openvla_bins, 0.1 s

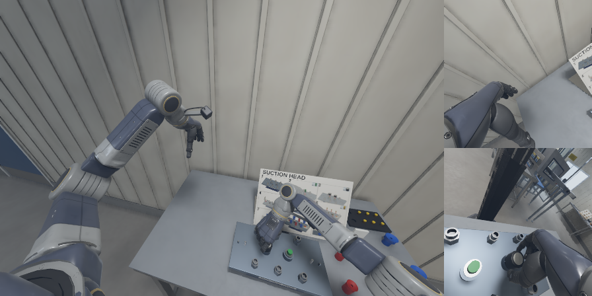R 184 389 596, 0 84 54, -77 35 -54, 27, tips 15 18 124, 15 76 125, 6 43 74, -10 40 66, -22 39 59. L -102 -7 568, 0 84 54, -25 52 -82, 96, tips 15 12 123, 21 -106 124, 4 -106 125, -13 -107 122, -28 -104 102. Base. Camera 767, 0 -84 -54

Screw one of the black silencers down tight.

128 128 128 128 128 128 63 128 131 128 128 125 128 128 128 128 128 128 128 128 128 128 128 128 128 128 128 128 255 128 128 128 128 128 128 128 128 128 128 128 128 128 128 128 128 128 128
